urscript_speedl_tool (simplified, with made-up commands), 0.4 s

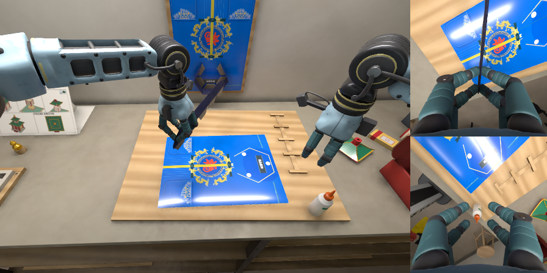R 270 355 283, 1 100 0, 65 0 76, 32, tips 19 -24 131, 19 24 131, -19 24 131, -19 -24 131. L -71 388 373, 0 100 0, 92 -1 -38, 0, tips 19 8 128, 19 -3 127, -19 -6 128, -19 6 128. Base. Head 0 47. Camera 578, 0 73 68, 100 0 0

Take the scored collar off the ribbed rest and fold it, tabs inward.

right: speedl(in_tool([-0.001, 0.002, 0.001, 0.00, 0.00, 0.00]), a=5)
right: rq_move(184)
right: set_thumb([0.000, 0.000, 0.000])
right: set_index([0.000, 0.000, 0.000])
right: set_middle([0.000, 0.000, 0.000])
right: set_ring([0.000, 0.000, 0.000])
left: speedl(in_tool([0.001, 0.002, 0.000, 0.00, 0.00, 0.00]), a=5)
left: rq_move(255)
left: set_thumb([0.000, 0.000, 0.000])
left: set_index([0.000, 0.000, 0.000])
left: set_middle([0.000, 0.000, 0.000])
left: set_ring([0.000, 0.000, 0.000])
set_base([0.003, 0.066, 0.039])
set_head([0.00, 0.00])
